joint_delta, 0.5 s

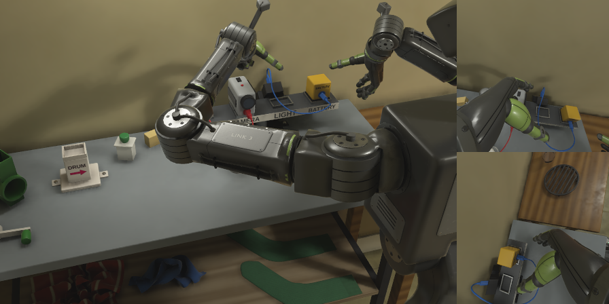R joints 68 20 -56 100 43 -108 172, 565 -56 192, 59 52 -62, -2 -76 -65, 96, tips 15 -12 123, 21 104 125, 4 107 125, -13 107 121, -28 103 103. L joints 81 52 -70 97 71 -54 86, 608 170 253, 17 -71 -69, -93 -35 13, 96, tips 15 12 123, 23 -104 125, 7 -106 125, -10 -40 66, -21 -39 59. Torso joints 392. Base. Camera -576 608 926, 76 -22 -61, -28 -96 0

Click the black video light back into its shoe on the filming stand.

R501498499503500497503500t500500500i500502499m500500500r500500500l500502499 L500505501504501500500500t500500500i500499500m500500499r500500500l500500499 B517489500
